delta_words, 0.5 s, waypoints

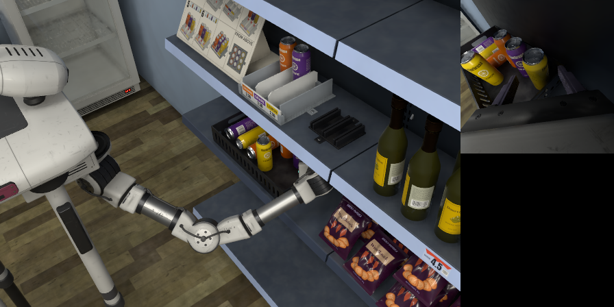R 160 1138 1165, 6 48 87, 100 0 -7, 80. Base. Camera 1259, -7 68 73, 99 11 0

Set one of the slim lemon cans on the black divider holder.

R right 2 down 22 away 40 tipaway 0 B500500500
